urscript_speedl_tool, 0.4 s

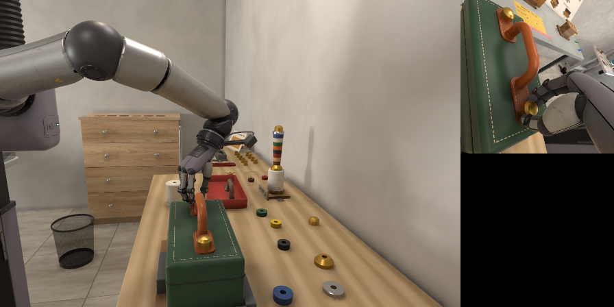R -68 227 581, 0 100 1, -65 1 -76, 16, tips 11 25 104, 20 54 105, 5 53 105, -8 34 51. Base. Camera 1168, 0 21 98, 100 -2 0

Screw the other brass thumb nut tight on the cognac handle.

speedl(in_tool([0.000, 0.001, 0.000, 0.01, 0.01, 2.06]), a=5)
rq_move(251)
set_thumb([0.001, 0.005, -0.002])
set_index([0.002, -0.003, 0.000])
set_middle([0.000, 0.000, 0.000])
set_ring([0.000, 0.000, -0.007])
set_base([0.000, 0.000, 0.000])
